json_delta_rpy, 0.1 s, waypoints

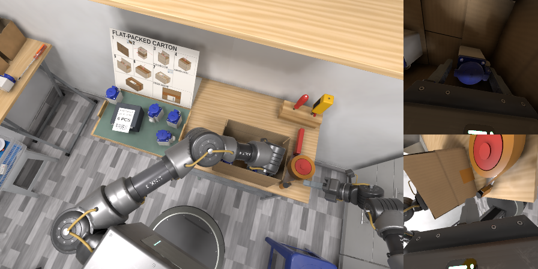R 575 -294 128, -9 76 -64, 7 -64 -77, 0. L 540 -115 65, -5 -11 -99, 23 -97 10, 82. Base. Camera 256 17 1046, 29 17 -94, 51 -86 1

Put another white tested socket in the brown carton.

{"right": {"rotation": {"roll": 0.0, "pitch": 0.2, "yaw": -0.1}}, "left": {"position": {"x": 0.8, "y": 2.0, "z": 67.9}, "rotation": {"roll": -0.1, "pitch": -0.1, "yaw": 0.0}}, "base": {"forward": -0.2, "left": 0.0, "turn_left": 0.0}}
